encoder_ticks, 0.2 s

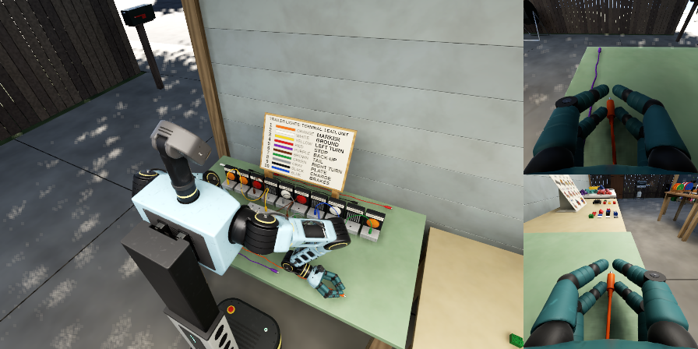R joints 60 40 -140 97 -137 106 97, 241 -453 47, 1 -95 -32, -100 -1 0, 4, tips 19 -10 131, 19 10 131, -19 12 131, -19 -12 132. L joints 60 -8 -140 74 -102 112 101, 266 188 48, 4 94 -34, 100 -4 1, 4, tips 19 10 131, 19 -10 131, -19 -12 132, -19 13 132. Torso joints 821. Base. Camera -316 -518 1154, 63 42 -66, 49 -87 -9
2734,2500,450,3151,487,3256,3147,4,19,-10,131,19,10,131,-19,12,131,-19,-12,132,2725,1958,460,2885,891,3321,3203,4,19,10,131,19,-10,131,-19,-12,132,-19,13,132,821,0,0,2048

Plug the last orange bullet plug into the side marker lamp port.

2772,2508,483,3233,509,3286,3160,4,19,-10,132,19,10,132,-19,-1,126,-19,1,126,2844,2060,512,3082,885,3270,3252,4,19,10,131,19,-10,131,-19,-3,128,-19,2,128,821,0,0,2048
